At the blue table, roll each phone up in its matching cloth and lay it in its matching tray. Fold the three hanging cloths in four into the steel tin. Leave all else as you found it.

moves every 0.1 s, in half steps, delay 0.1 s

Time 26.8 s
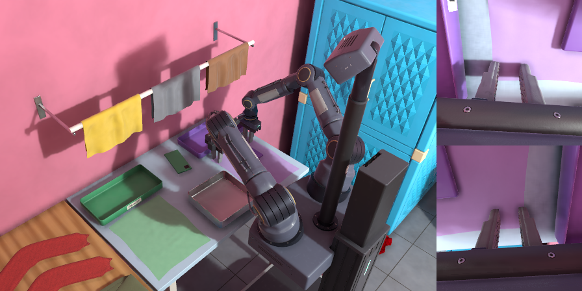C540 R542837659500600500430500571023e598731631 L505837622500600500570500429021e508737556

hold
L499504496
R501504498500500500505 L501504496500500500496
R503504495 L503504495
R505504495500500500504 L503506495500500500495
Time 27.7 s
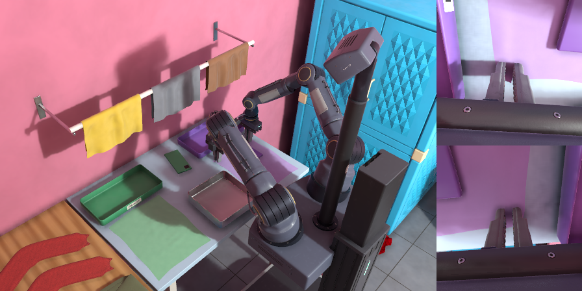C540 R543837658499600500430500571009e598730630 L505837622500600501570500429010e508736556

R507504494 L504506491
R507506494499500498490 L502506491500500500495
R507506494 L504506491
R507504494
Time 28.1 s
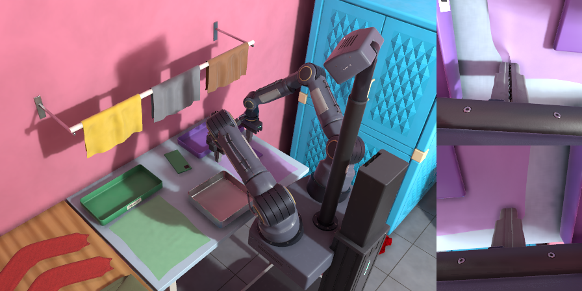C540 R544837658500600500430500571000e598729630 L506837621500600501570501429001e508735555

R507504494500500500500 L504506491
R507506494
hold
hold
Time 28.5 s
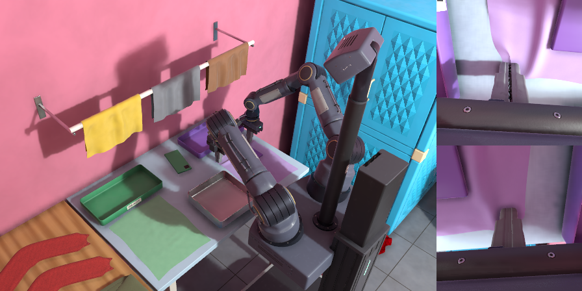C540 R544837657500600500430499571000e599729630 L507837621500600501570501429001e508734555

R503504497
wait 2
R501498498500500500510
R503498497499500498508
R503496497
R501492498500502500521
R501490498
